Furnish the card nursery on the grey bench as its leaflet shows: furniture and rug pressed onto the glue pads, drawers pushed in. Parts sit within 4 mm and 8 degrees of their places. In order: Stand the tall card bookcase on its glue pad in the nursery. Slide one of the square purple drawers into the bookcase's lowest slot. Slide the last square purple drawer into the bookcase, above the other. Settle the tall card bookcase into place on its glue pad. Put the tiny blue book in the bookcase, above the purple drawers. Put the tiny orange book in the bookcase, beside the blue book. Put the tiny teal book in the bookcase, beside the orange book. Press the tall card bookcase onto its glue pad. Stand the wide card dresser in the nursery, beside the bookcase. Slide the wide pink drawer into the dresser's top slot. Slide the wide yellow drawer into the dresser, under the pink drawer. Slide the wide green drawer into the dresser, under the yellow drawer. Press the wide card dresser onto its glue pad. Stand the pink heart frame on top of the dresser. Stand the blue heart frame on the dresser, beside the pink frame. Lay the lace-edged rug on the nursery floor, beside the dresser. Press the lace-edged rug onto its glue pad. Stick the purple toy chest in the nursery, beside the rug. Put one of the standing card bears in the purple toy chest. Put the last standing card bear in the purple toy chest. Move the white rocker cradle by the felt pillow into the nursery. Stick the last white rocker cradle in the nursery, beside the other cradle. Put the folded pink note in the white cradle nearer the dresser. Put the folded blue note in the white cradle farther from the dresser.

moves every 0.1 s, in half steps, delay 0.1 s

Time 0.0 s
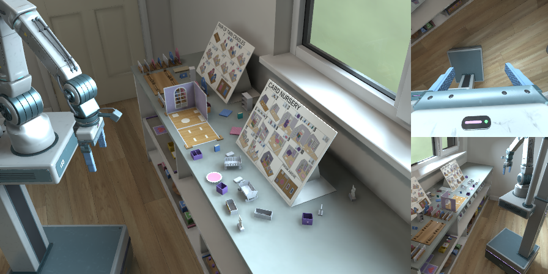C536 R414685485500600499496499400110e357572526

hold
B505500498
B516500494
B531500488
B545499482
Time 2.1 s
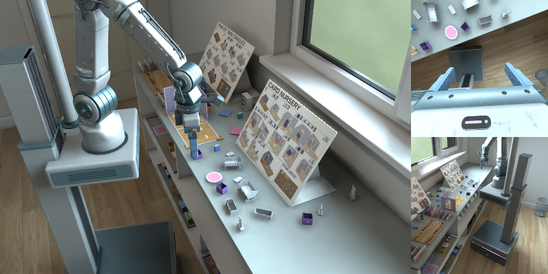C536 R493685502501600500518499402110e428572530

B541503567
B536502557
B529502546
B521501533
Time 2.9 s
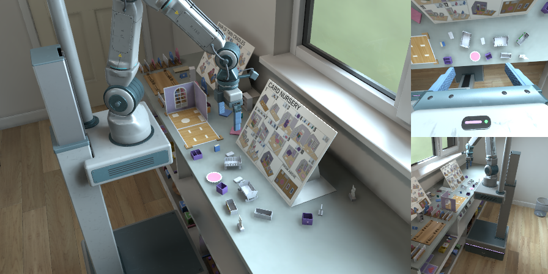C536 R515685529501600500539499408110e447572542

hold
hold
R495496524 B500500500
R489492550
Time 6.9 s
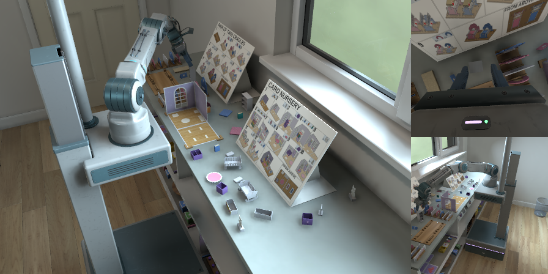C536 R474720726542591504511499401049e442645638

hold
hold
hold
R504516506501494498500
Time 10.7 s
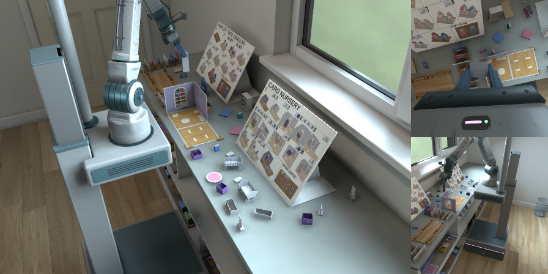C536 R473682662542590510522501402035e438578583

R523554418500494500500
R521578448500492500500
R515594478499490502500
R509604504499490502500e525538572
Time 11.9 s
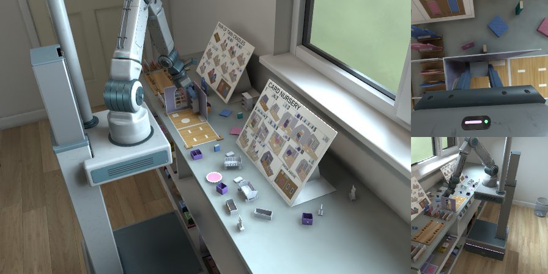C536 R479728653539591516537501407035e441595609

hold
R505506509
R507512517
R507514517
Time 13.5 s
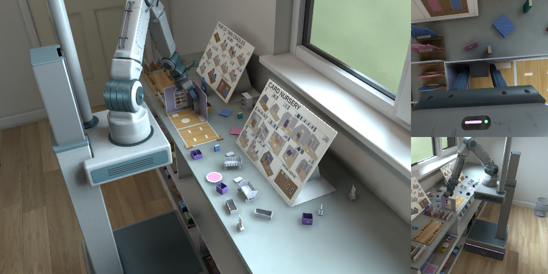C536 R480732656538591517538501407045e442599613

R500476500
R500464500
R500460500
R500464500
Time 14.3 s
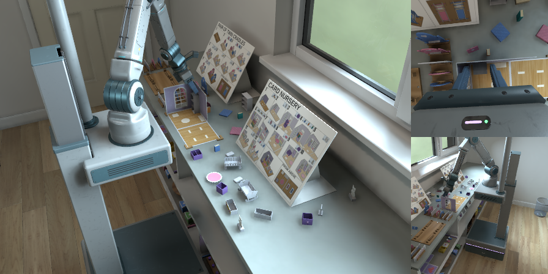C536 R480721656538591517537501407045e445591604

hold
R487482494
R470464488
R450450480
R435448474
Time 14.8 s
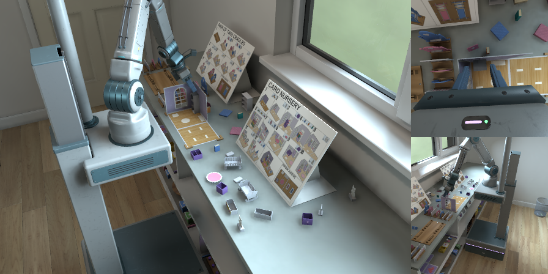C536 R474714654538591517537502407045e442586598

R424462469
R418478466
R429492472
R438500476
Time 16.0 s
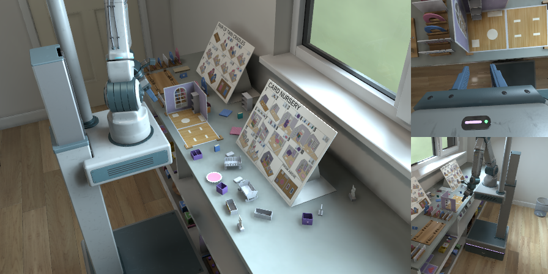C536 R434721638539591517537501407045e420585598

hold
hold
R500504500
R500512500e502512501
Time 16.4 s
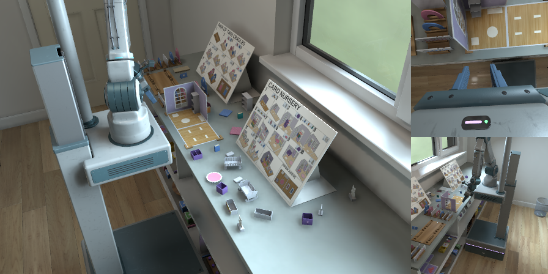C536 R434721638539591517537501407045e420585599

R500522500e503524499
R500534500e503534499
R500544500e500542504
R500554500e496550512
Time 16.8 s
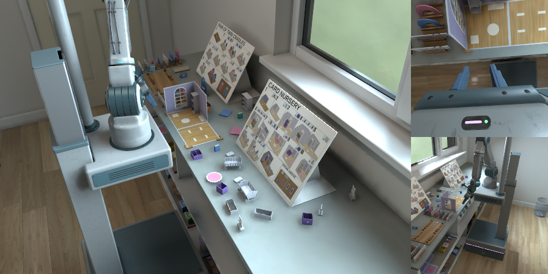C536 R434729638538591517537501407045e421592599

R500548500e496546507
R500540500e500540500
R501538498e501540498
R501542498e500542500
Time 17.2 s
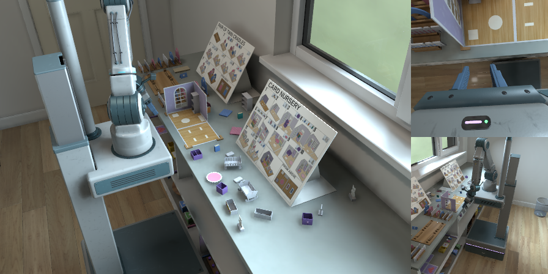C536 R434739638539591517537501407045e420602600

R500538500e499540497
R500538500e501540498
R500540500e500540500
R500542500e499542502
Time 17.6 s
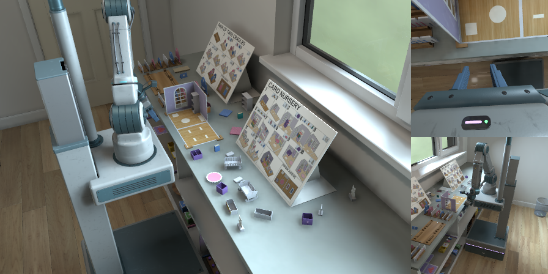C536 R434747638538591517537501407045e420611600

R500540500e500540500
R500538500e501540498
R500540500e500540500
R500538500e501540498
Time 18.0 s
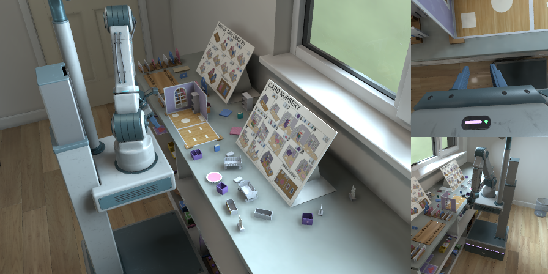C536 R434756638538591517537501407045e420620600

R500538500e501540498
R501536498e502538496
R500528500e504532488
R500514500e503518490
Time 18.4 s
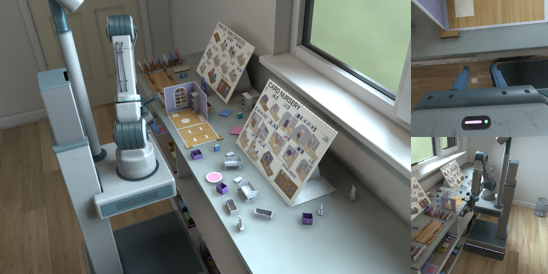C536 R434764638538591517537501407045e420628599

Re502506496
hold
hold
hold
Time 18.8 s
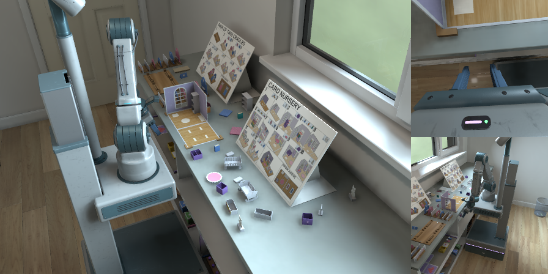C536 R434764638538591517537501407045e421628598

R500478500500504500500
R501452498500506500500
R506424492500514500500
R514412480500524500500
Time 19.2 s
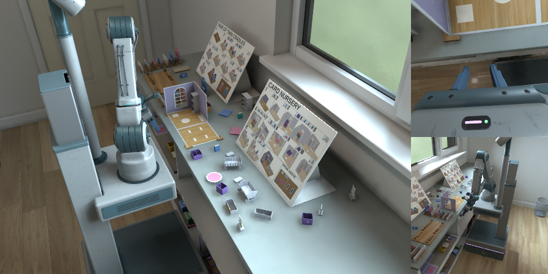C536 R434754637539591515532501405045e423623590

R529416454499540502500
R544432428499556502500
R552448412499564502500
R557460403499570502500
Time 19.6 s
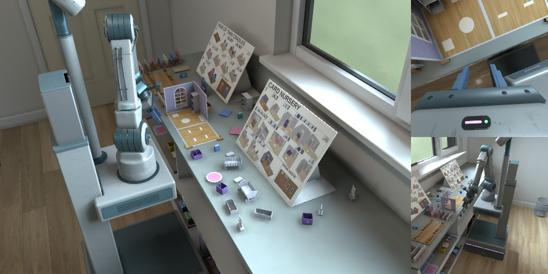C536 R443739624540591500495502400045e426616570

R559468402499572502500
R559472402499572502500
R558474401501572503500
R556474400501570503500
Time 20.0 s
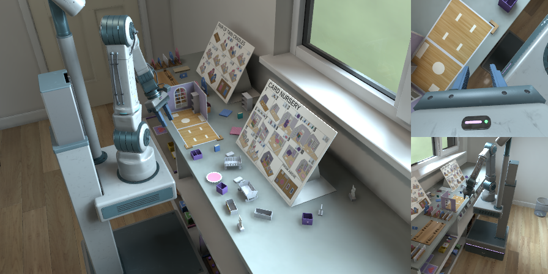C536 R455732603532593480445501416045e427613555

R556474400499570502500
R557474403499572502500
R556474405502572501500
R555474407502570501500
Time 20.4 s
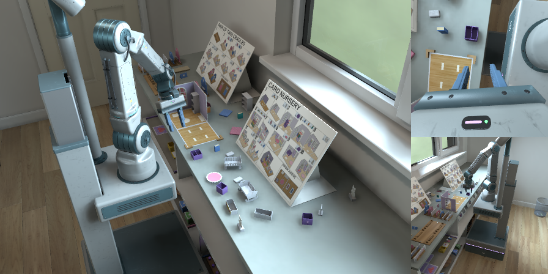C536 R469726579514594468408500461045e425613543

R555474407500570500500
R557476408500572500500
R557476408501570498500
R557478408501568498500
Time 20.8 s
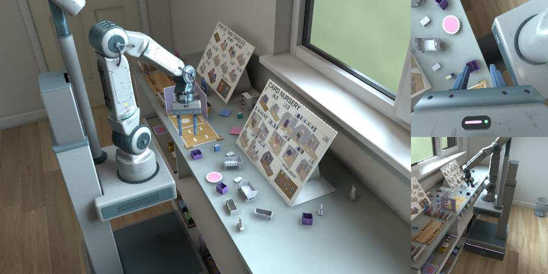C536 R481720559496594468401500513045e424613540

R559486408501566498500
R561494408499564497500
R561504408498558499500
R560518409498550499500
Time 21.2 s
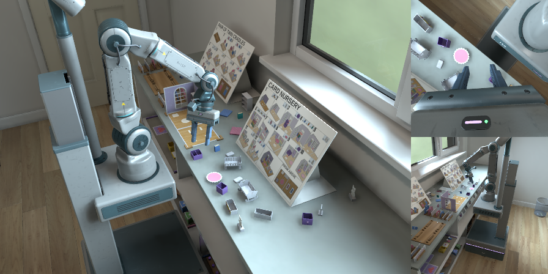C536 R492719542483595473414499551045e431613545

R561536412499538497500
R557550417499528497500
R551558423498518499500e605528545
R545560431498512499500
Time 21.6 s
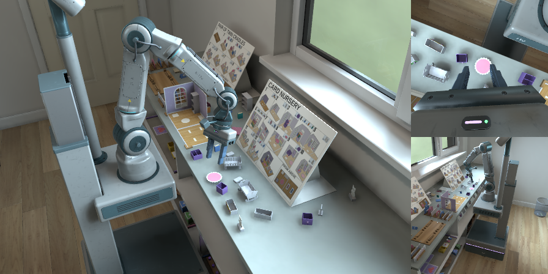C536 R504729524478595478428499569045e452617554

R535550446499508497500
R525534459499506497500
R513518478
hold
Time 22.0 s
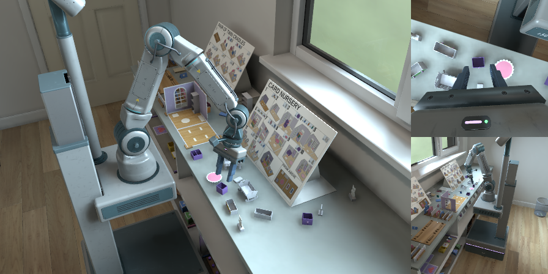C536 R510737516477595479431499573045e464622556

hold
R500500500
R500502500
R500514500
R499528502
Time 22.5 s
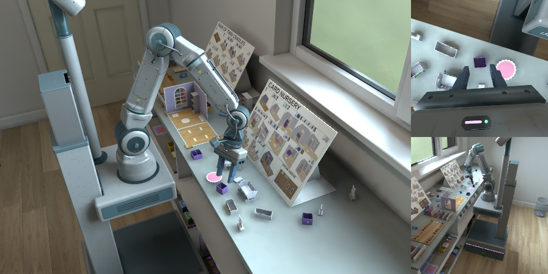C536 R510738516478595479431500573045e465622557

R499534502
R498530499
R498524499
R500518500498500499500
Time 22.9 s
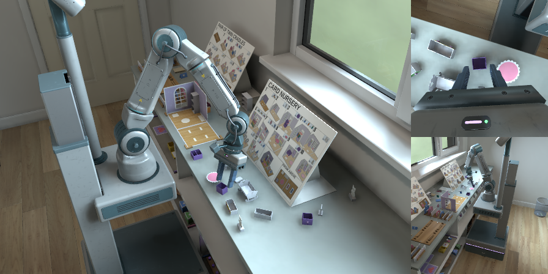C536 R509744516478595479431500573045e470625558

R500510500
R500504500
hold
R500500500500500500482
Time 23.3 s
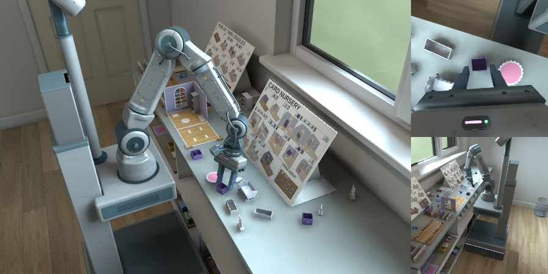C536 R509746516478595478431501573045e471625558

hold
hold
hold
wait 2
R498476504500498500500
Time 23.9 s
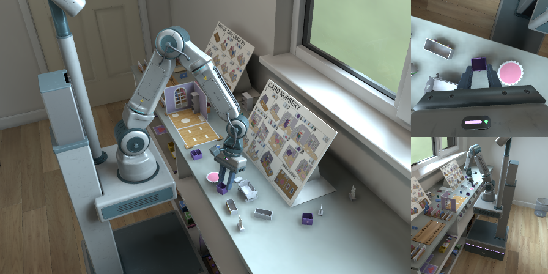C536 R509746516478595478431501573031e471625558

R497450510500492500500
R492430530501470498500
R488420552501448498500
R481416566499436497500
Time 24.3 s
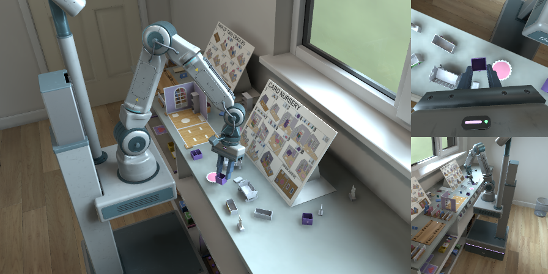C536 R508732522484595474417502556031e454617556

R480420573499432497500
R480430581502428496500
R478440590504428497500
R475456597503428499500
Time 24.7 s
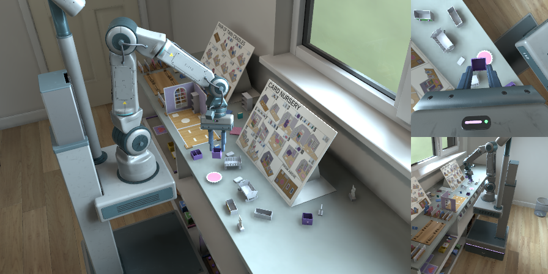C536 R503716540503596471400505506031e429613542

R473470600503428499500
R472480607504428497500
R469488612505428498500
R469498616505430498500
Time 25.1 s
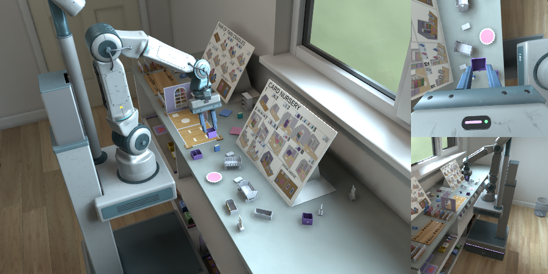C536 R496711566520596480415507448031e420614534

R469504616504430500500
R468506618506430501500
R466508619506430501500
R466510619506430501500
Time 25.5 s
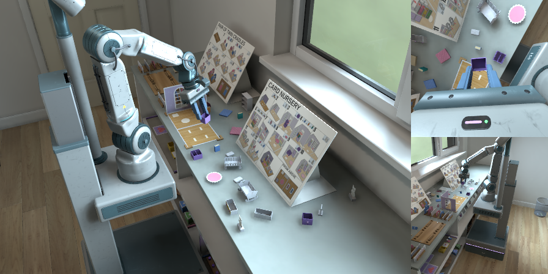C536 R489712588527596493447509416031e422614535

R466514619505430503500
R465520616507428504500
R464528614507428504500
R464538609505428503500
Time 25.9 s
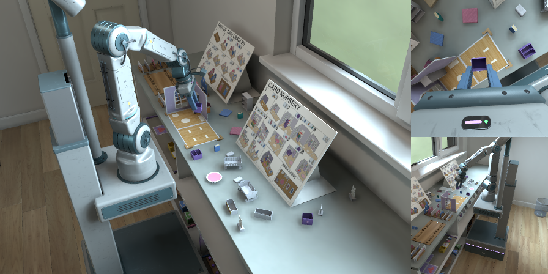C536 R481716613525596511497512401031e427613544

R466550606504426504500
R468564596504428504500
R472576589504430504500
R474580581504432504500
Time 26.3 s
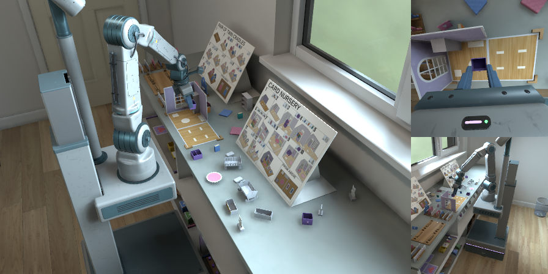C536 R474729634513597523549514414031e433614563

R476578571504438504500
R482564554503452504500
R489546537503466504500e532522554
R495524520501482503500e517512529
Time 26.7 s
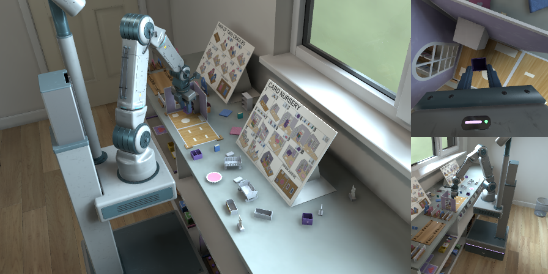C536 R469742646501596527577517438031e441620579

hold
R503502499
hold
hold
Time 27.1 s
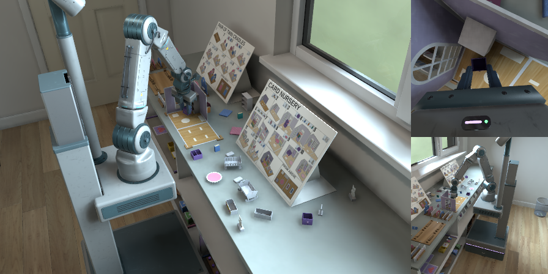C536 R469743647500596527578517440031e442620580

hold
R506504505
R511508510
R511506510
R506500505
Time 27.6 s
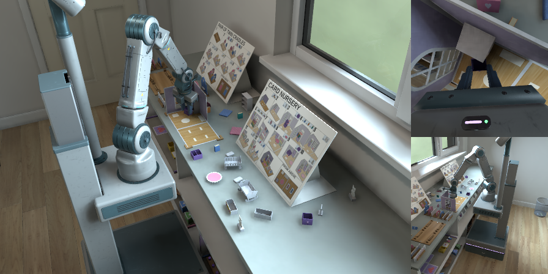C536 R471744649500596527578517440031e444621582

R504500504
R504500504
R504498502
R503496499501500498500
